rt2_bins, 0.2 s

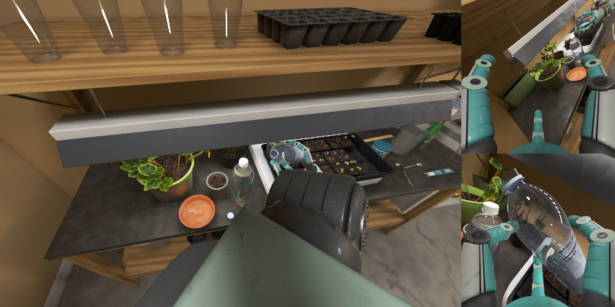R 162 -527 262, 95 -32 1, -31 -95 -8, 83, tips 0 -44 146, 52 30 147, -39 22 147. L 523 126 391, 0 -100 -7, -100 0 -5, 142, tips 0 82 147, 71 -41 147, -71 -41 147. Camera 70 -66 720, 40 -58 -71, -82 -57 0

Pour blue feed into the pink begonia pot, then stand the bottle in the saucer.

0 130 112 126 109 135 108 133 128 128 128 128 128 128 128 128 128 128 128 128 128 128 128 0 128 128 128 128 128 128 128 128 128
